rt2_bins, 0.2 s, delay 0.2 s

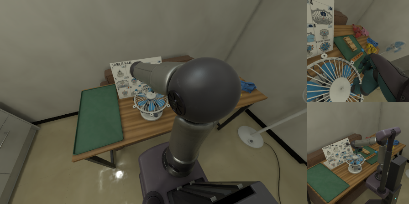R 452 -42 234, -4 -8 -100, 34 -94 7, 17, tips 17 23 106, 17 68 108, 6 43 74, -10 40 65, -22 40 58. Base. Camera 12 132 707, 59 -18 -79, -30 -95 0

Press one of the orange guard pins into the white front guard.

0 131 95 109 128 125 79 216 128 128 128 128 128 128 128 128 128 128 128 128 129 127 129 128 128 128
